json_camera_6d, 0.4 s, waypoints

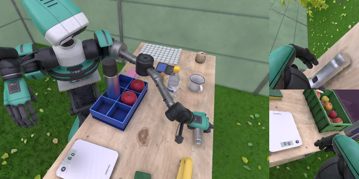R -383 83 593, 0 71 71, 40 65 -65, 96, tips 15 -12 123, 21 106 124, 4 106 125, -13 107 122, -28 104 102. L 305 189 743, 24 43 87, -96 -4 28, 47, tips 14 -16 124, 24 -78 126, 6 -78 125, -10 -40 66, -21 -39 60. Camera 707, 0 -71 -71
{"right": {"position": [-0.383, 0.083, 0.593], "rotation": [0.916, -0.286, 0.282, 0.402, 0.648, -0.647], "gripper": 0.096, "thumb": [0.015, -0.012, 0.123], "index": [0.021, 0.106, 0.124], "middle": [0.004, 0.106, 0.125], "ring": [-0.013, 0.107, 0.122], "little": [-0.028, 0.104, 0.102]}, "left": {"position": [0.305, 0.189, 0.743], "rotation": [-0.155, 0.902, -0.402, -0.958, -0.038, 0.285], "gripper": 0.047, "thumb": [0.014, -0.016, 0.124], "index": [0.024, -0.078, 0.126], "middle": [0.006, -0.078, 0.125], "ring": [-0.010, -0.040, 0.066], "little": [-0.021, -0.039, 0.060]}}

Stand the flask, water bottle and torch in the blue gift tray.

{"right": {"position": [-0.383, 0.083, 0.593], "rotation": [0.915, -0.286, 0.283, 0.403, 0.647, -0.647], "gripper": 0.096, "thumb": [0.015, -0.012, 0.123], "index": [0.021, 0.106, 0.124], "middle": [0.004, 0.106, 0.125], "ring": [-0.013, 0.107, 0.122], "little": [-0.028, 0.104, 0.102]}, "left": {"position": [0.308, 0.207, 0.758], "rotation": [-0.165, 0.899, -0.406, -0.955, -0.044, 0.292], "gripper": 0.047, "thumb": [0.015, -0.016, 0.124], "index": [0.023, -0.077, 0.126], "middle": [0.006, -0.078, 0.125], "ring": [-0.010, -0.041, 0.066], "little": [-0.021, -0.039, 0.059]}}
